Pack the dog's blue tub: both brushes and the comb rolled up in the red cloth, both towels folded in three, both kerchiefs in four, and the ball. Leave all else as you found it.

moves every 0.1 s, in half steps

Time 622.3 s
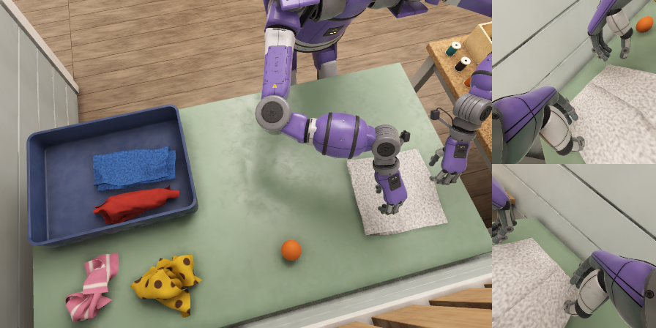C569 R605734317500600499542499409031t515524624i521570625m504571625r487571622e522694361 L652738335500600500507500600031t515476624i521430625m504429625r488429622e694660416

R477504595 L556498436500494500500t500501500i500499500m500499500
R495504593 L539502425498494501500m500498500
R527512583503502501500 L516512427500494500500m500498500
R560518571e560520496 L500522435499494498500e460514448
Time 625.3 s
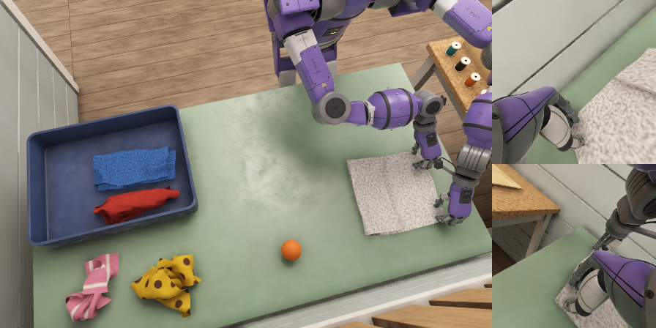C569 R651756355500600499539499408023t515528624i521566626m504566625r487564622e565705372 L657756308500600499498501600022t515473625i521436626m504437625r488438622e677673396

R499508496t500505500i500494500m500495500r500495500 L502508506t500491499i500508499m500505500r500506500
R499508496t500505500i500494500m500495500r500495500 L502508506t500491499i500508499m500505500r500506500
R499508496t500505500i500493500m500494500r500495500 L501508504m500505500r500506500
Rt500506500i500493500m500494500r500495500 L499508503t500498499i500505500m500505500r500506499
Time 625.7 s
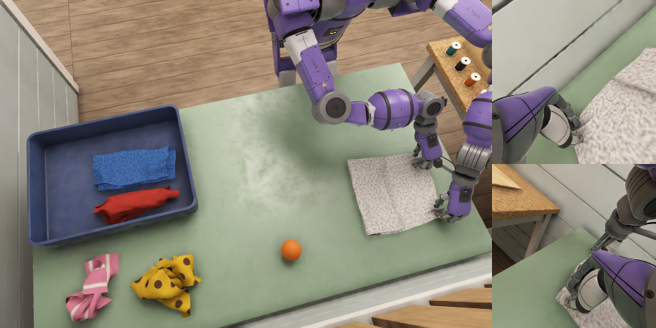C569 R651756354500600499539499408014t515532625i521561626m504562626r487558622e566705372 L657756309500600500498500600010t515468625i521444625m504443625r488446622e677673396

R498508497t500506499i500492499m500494499r500494500 L499508503i500505500m500505500r500506499
R498508497t500506500i500491499m500493499r500494500 L501508504i500505500m500505500r500506500
R499508496t500505500i500491499m500493499r500494500 Li500506499m500505500
Rt500505500i500497499m500494500r500495500 L499508506i500505498m500505500
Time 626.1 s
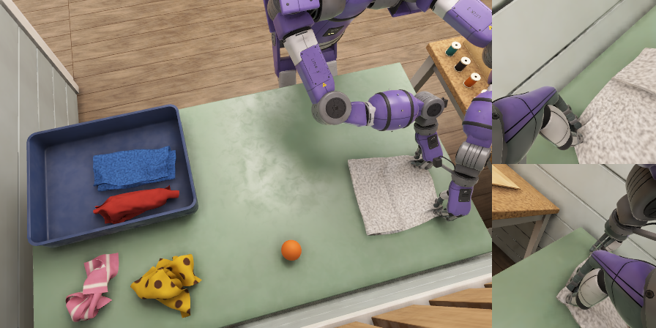C569 R652756353501600499539499408004t515536625i521555627m504556626r487550622e566704372 L657756309500600500498500600005t515469625i521449626m504449625r487453622e678673397

R499508498t500503499m500494499 L500508507t501495499i500502499m500501500
Rm500493499 Lt502483495i499507497m500503498
R499510498t501511497i499493498m501496498 Lt503473490i498514494m501505496
Rt502523492i499487495m501494496 Lt503467485i498519491m501508495
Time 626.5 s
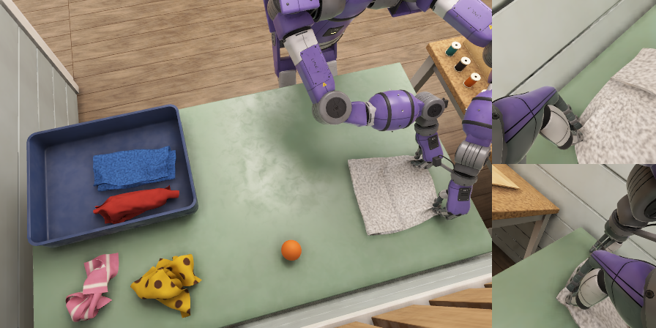C569 R652756353500600499539499408002t515536625i521554626m504552626r487547622e566704372 L657756310500600500498500600001t516467624i523451625m504451625r488453622e678673397

Rt504533486i498481492m501491495 Lt503468486i496517492
Rt504535483i498480491m501490494 Lt503468486m501508496
Li496518491
Lt504468486
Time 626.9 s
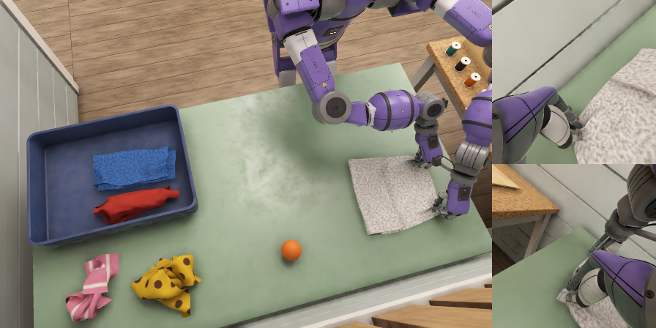C569 R652756353500600500539499408000t515539625i522553626m505552625r487547622e566704372 L657756310500600500498500600000t515465624i522451625m505451624r488453622e678673397

Rm500491495
Lm499509496
hold
hold
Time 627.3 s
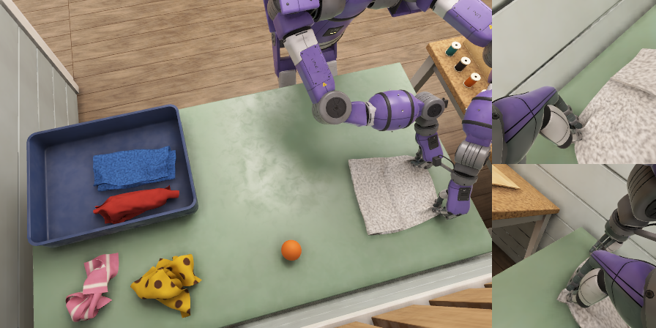C569 R652756353501600500539499408000t515539625i521553626m503552625r487547622e566704372 L657756310500600500498500600000t515465624i522451625m503452625r488453622e678673397

Li497520491
R496506498 L502504499
R493498497502500499500 L499496498501500497500t504467485i497520490m502509496
R491488497499500496500 L496488501499500496500
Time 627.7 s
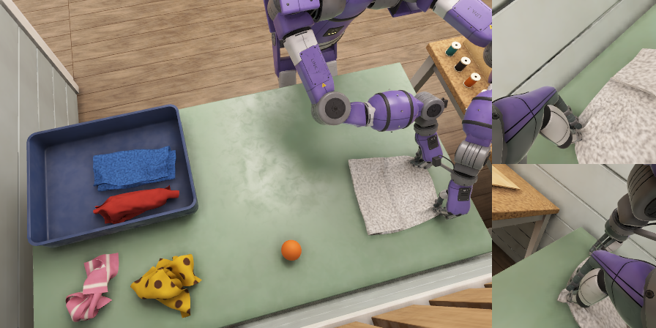C569 R651755353501600500539500408000t515540625i521553626m503552625r487547622e565704372 L657755310501600500498500600000t515465624i521451625m505452625r488453622e678672397

R491480497499500496500 L493480500499500496500
R490476500499500496500 L492474498500500493500
R491476501500500493500e482490488 L490476500
R492476498500500493500 L492478498499500496500
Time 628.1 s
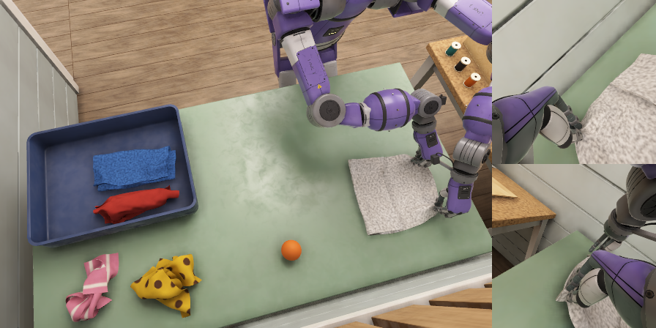C569 R649750352506600499539497408000t515540625i521553626m503552625r487547622e561703370 L655750310505600500498501600000t515465624i522451625m506452625r488453622e678669397

R492478498499500496500 L492476498499500496500
R492480498499500496500 L492480498501500494500
R494486499 L494486499
hold
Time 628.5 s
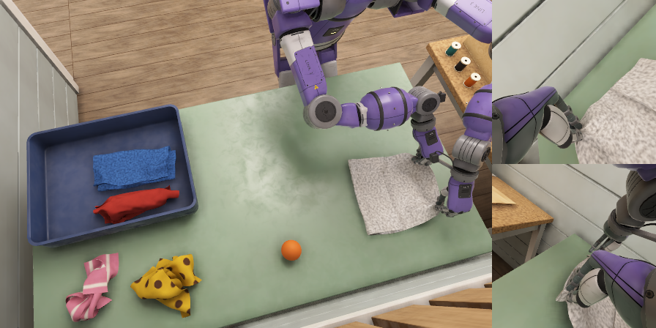C569 R648746352509600499539496408000t515540625i521553626m503552625r487547622e558702368 L654746309508600500498500600000t515465624i522451625m506452625r488453622e678666396

hold
hold
hold
R484490498500500490500 L483490497499500491500e486484490
R466480496498502479500 L467480494499500481500
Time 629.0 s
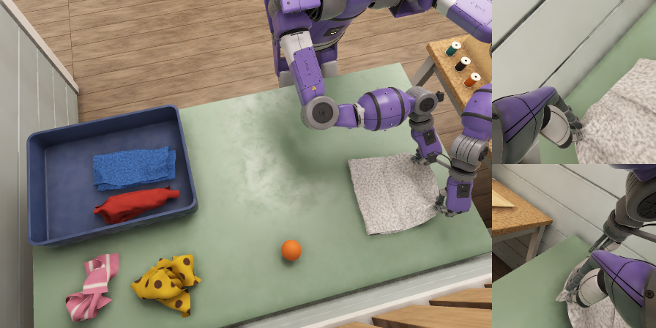C569 R646745352514599499539494408000t515540625i521553626m503552625r487547622e556703368 L652745309512599499498501600000t515465624i522451625m506452625r488453622e676665395

R455476494499502474500 L456474491499500477500
R455480494499502474500 L457478493499502477500
R458484495498502472500 L458482492500502476500
R458486495498502472500e420516503 L456486491500502476500
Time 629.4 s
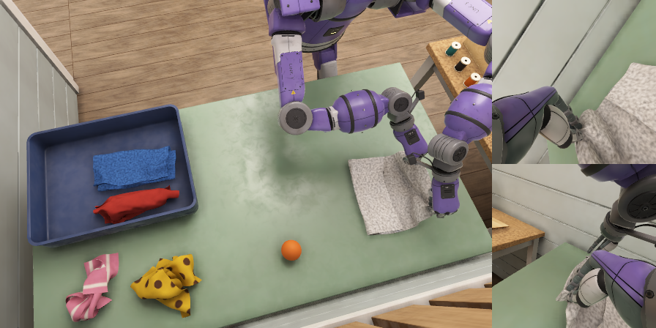C569 R637740351534594497535484408000t514540625i521553626m503552625r487547622e539707367 L643740307530595499500502600000t515465624i522451625m507452625r488453622e668661390

R452488494498502472500e420514506 L453488491500502476500
R453490495498502472500e421518515 L456488491499502474500
R455492494500504471500e424522523 L456492491499502474500e450510476
R455494494500504471500e425522529 L456494491500504476500e452524479
